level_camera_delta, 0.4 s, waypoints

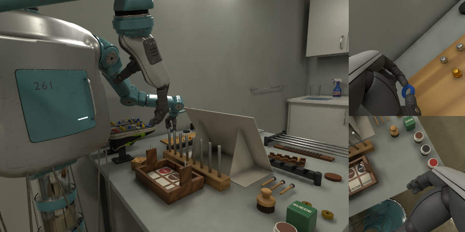R -81 37 419, -50 65 56, 69 70 -19, 96, tips 15 -12 123, 21 106 124, 4 106 125. L -36 332 1238, 0 100 0, 59 1 -81, 8, tips 18 -30 107, 18 -62 108, 7 -45 63. Base. Camera 416, -1 18 98, 100 4 0

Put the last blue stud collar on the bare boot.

R500500500t500500500i500500500 L512381530502555501492t501490495i502510495m500500500 B500500500
